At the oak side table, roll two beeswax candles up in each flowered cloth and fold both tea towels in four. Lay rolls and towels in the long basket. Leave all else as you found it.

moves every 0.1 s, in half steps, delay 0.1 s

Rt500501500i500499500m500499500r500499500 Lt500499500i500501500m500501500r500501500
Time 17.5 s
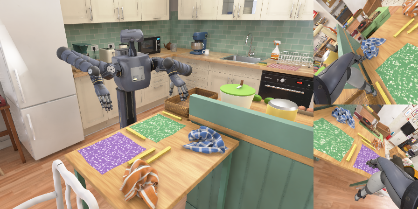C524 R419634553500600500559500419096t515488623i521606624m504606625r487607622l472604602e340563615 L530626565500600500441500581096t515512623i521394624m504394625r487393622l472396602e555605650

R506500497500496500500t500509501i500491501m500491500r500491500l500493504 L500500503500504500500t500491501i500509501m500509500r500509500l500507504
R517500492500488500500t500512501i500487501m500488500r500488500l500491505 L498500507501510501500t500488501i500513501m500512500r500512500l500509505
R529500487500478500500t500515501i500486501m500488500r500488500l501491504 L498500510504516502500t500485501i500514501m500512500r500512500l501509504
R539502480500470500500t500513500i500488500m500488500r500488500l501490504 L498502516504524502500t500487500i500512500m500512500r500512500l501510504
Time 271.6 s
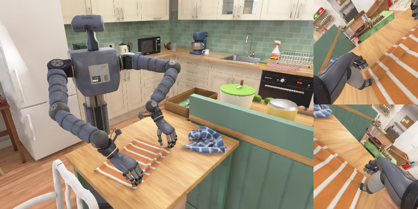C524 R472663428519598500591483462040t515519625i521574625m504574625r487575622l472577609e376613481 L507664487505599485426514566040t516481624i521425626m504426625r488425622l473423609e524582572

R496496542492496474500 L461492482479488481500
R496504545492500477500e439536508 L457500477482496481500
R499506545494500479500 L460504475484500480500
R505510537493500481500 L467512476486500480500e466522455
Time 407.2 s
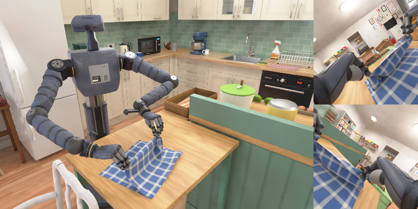C524 R464650430562578494577438486000t515552623i525546624m502552627r488547622l473549609e352617479 L495649489531578446455562564000t509449621i520459622m504444628r487453621l472451609e523610589

R471532516500500506500 L468534516504500504500
R471532519501498504500 L470534515
R470532517501500504500 L468532516504500502500e490516493
R468530516501500504500 L468530519506500503500
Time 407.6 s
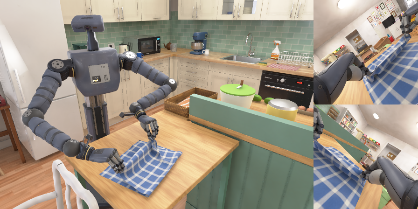C524 R457658435559581495579441486000t515552623i525546624m502552627r488547622l473549609e344620482 L488658493530580448453559566000t509449621i520459622m504444628r487453621l472451609e520616588

R467526517501500504500 L467526517504500504500
R468522519501500504500 L467524517503500503500
R470518517501500504500 L470518517504500502500
R477512513501500504500 L477512513504500502500
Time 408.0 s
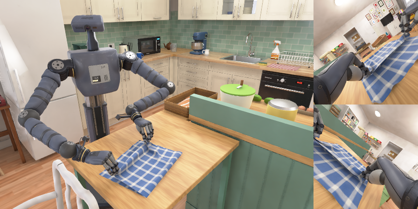C524 R450664439556582496581444485000t515552623i525546624m502552627r488547622l473549609e337621484 L481664497528583451452556567000t509449621i520459622m504444628r487453621l472451609e517620587

R484510509 L484510509
Re493494498 L491506505501500501500
R499500501
hold
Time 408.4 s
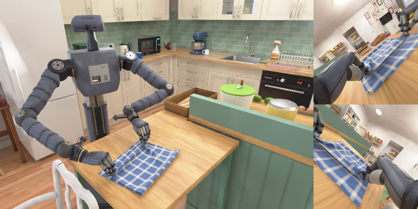C524 R447666441555583496582445485000t515552623i525546624m502552627r488547622l473549609e335620484 L477665499527584452452555568000t509449621i520459622m504444628r487453621l472451609e516622587

hold
hold
hold
R497500500500500506500 L497500500499502499500
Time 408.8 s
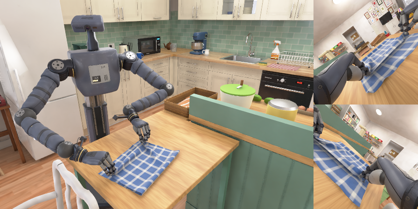C524 R447666441555583496582445485000t515552623i525546624m502552627r488547622l473549609e335620484 L477665499527584452452554569000t509449621i520459622m504444628r487453621l472451609e516622587

R492500500500498511500 L492500500494506497500
R489498500502498517500 L487500501493508496500
R486498500504500521500 L486500502493510496500e501498499
R484498498502502523500 L487502501493510496500
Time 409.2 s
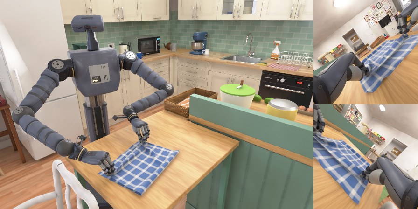C524 R445666441547588497587454485000t515552623i525546624m502552627r488547622l473549609e334611479 L475665499527581448456558568000t509449621i520459622m504444628r487453621l472451609e516622587

R486500500504500524500 L489500500493510496500
R489500500504500524500 L490502501493512496500
R492504500502500523500 L490504501492512497500
R494508500504500521500 L491506503493510496500
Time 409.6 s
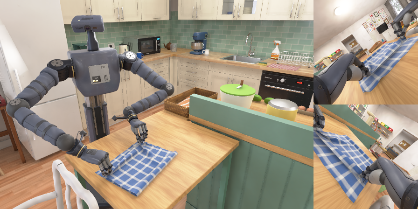C524 R441666441530595500594470484000t515552623i525546624m502552627r488547622l473549609e337600474 L473666499525577441464563568000t509449621i520459622m504444628r487453621l472451609e517622589

R494508500504500519500 L493506504494510497500
R494508500501500516500 L496504501496508498500
R496508498501500513500 L497502500497506500500
L499502501
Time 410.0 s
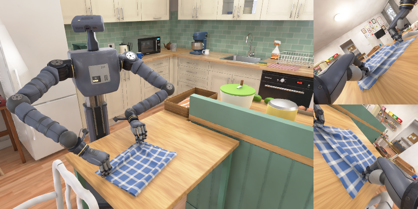C524 R440668441518598501597482483000t515552622i525546624m502552627r488547622l473549609e340596473 L472667499522574437470567568000t509449621i520459622m504444628r487453621l472451609e517622590

hold
hold
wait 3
R501502501
hold
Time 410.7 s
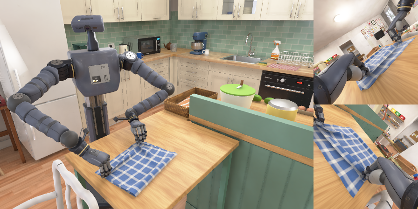C524 R439668441516599502597485483000t515552622i525546624m502552627r488547622l473549609e341596472 L471667499521574436470567568000t509448621i520459622m504444628r487453621l472451609e517622590

hold
hold
R499500501t502517491i494492496m503491495r500502500l499501500 Lt508484492i499505497m500512493r500498500l500498500
R496498501t501501498i495501499m502500497r499508500l499505500 L499498501t507499499i501493502m499502498r500491501l499493501
R496498501501502499500t500483502i497513501m501511500r500515500l498519501e494490500 Lt506518503i501481504m500494497r499485501l499483501
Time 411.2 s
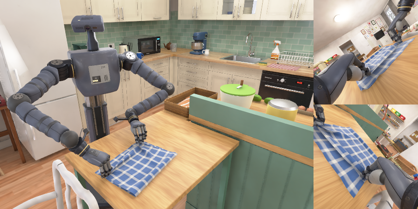C524 R439669441516599502597485483000t515553622i523548625m502553627r488548622l472550609e341596472 L471667499521574436470567568000t510448621i522460622m504443628r487452621l472450609e517622590

R496498501t501478502i499517500m501512499r500519501l499516500 L498498504t505524504i500476504m500490499r500484500l500483500
R496496501t503471504m502510498r500511500l501509500 L498498504t506529504i500476503
R494498503i500513502r500505500l502505499 L500498503501500499500t508531505i499473503m500496499r501494500l501495499
R494498503t501492501m501501500r500501499 L499498501t502511501i499491500
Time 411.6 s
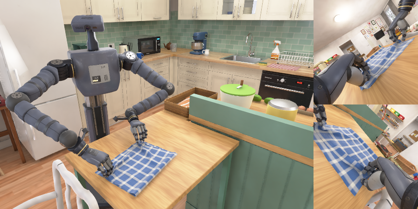C524 R438668441516599502597484482021t515529624i521564625m504567625r487566622l472566610e340594472 L471666500521574437470567568021t515471624i522437625m504434627r487435622l472432610e517622591

R496498501t500501500m500499500 L499498501t499499500i500499500
R497498500l500501500 L499498501t499494500i500499500m500501500r500502500l500502500
Lt500488498i500503499m500503499r500503500l500504500
Lt501482496i500506499m500505499
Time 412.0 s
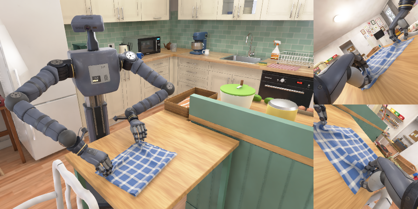C524 R437668441516599502597484482024t515527625i521566626m504567625r487567621l473569609e339594472 L471666500522574437471567568024t516472624i521431625m504435625r488435622l472433609e517622591

Lt499501500i500502500m500499500r500498500l500498500
Li500500501
R500498500
R497490503500504500500 L496494507t500504501
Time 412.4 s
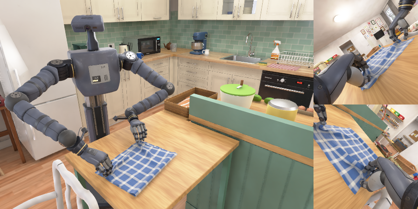C524 R437668441516599502597484482024t515527624i521566626m504567625r487567621l473569609e339594472 L471666500522574437471567568022t515471624i521433625m504435625r488434622l472432609e517621591

R493480504500506500500 L492484515501498501500
R487464507500510500500 L495470521506500503500e511484506
R481454512500514500500 L497458523508502503500e520472506
R480448514501516501500 L499450520511504503500e522466509
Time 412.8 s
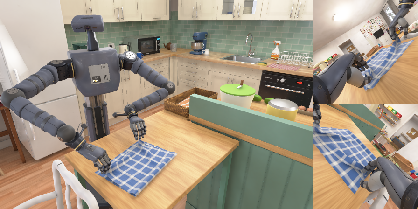C524 R435662443517599501596484476024t515528624i521566626m504567625r487567621l473569609e336590472 L470661504521576439470564570024t515473624i521433625m504434625r488434622l472431609e519620592

R481450515501518501500 L507446516514504506500e525458512
R483452514501520501500 L508446512517508506500e526452514
R483454514503520503500 L507450510518510508500e525448512
R483456514503522503500 L507456507518510508500e524448511
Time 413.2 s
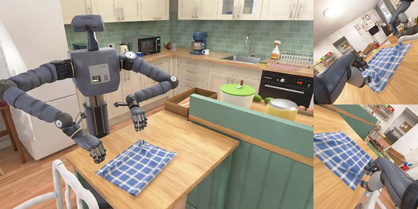C524 R430650446515599500591486461024t515528624i521566626m504567625r487567621l473569609e328578473 L471649508514585449471553580024t515473624i521433625m504434625r488433622l472431609e525608595

R484460512503522503500 L507460504517512506500e519450512
R487466510501520504500 L506466503515512505500e517454512
R490472510501518504500 L504468502513510505500e513458507
R491478508501514501500 L504476502511508503500
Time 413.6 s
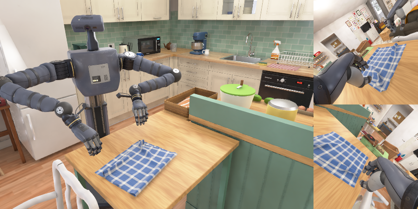C524 R427642449513599499584489447024t515528624i521566626m504567625r487567621l473569609e324576475 L472641509506591458476542588024t515473624i521433625m504434625r488433622l472431609e529598597

R494486505501510501500 L501484501508506503500
R497492503 L500490500
L500496500501500501500
hold
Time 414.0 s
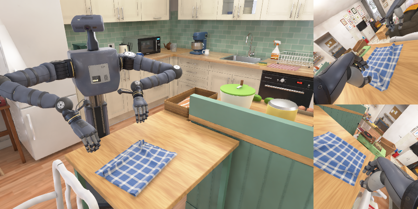C524 R426640449512599499582489443024t515528624i521566626m504567625r487567621l473569609e323575475 L472639509504592462478538590024t515473624i521433625m504434625r488433622l472431609e530595598

hold
R505500506500494503500t500505500i500495500m500495500r500496500l500495500 L499504493504500502500t500495500i500505500m500504500r500505500l500505500
R510500510500488503500 L495508486510498502500
R517502515500480503500t500501500i500499500m500501500r500496500 L491510479514496503500t500499500i500501500m501500500
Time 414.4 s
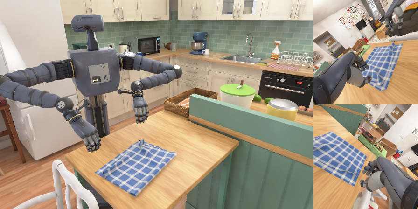C524 R428640450511599499584490447017t515531625i521562626m504563625r487564621l472565609e324575475 L471640508503594465477534591018t515470624i521437625m504437625r488437622l472435609e530594595

R521506516501474504500t500507498i500496499m500499500 L490514471517494506500t501492498i500503499m500502499
R523508519503472506500t500501500i500499500m500498500 L487516468520494506500t500499500i500501500m500501500
R525510521501472504500m500497500e530492491 L488520470520494506500t501493498i500504499m500502499
R525514521501472504500e533492491 L488522470520494506500t501487496i500508498m500504499
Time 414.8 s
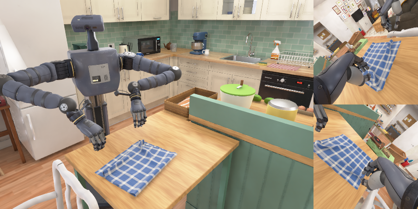C524 R432641454507600502593494463012t515534624i521560625m504562625r487562621l473564609e328574473 L469643503501597478473522594013t516466624i521439625m504438625r488438622l472436609e528594586

R526516519501472504500e533504491 L490526469520494506500t499502500i500499500m500499500
R528524518501472504500e536512491 L490532466518494505500t500499500i500501500m500500501
R531530518501472504500 L491538464517494506500t499509503i500496501m500499501
R535542519501472504500 L494546467513496505500i500498501e478510463
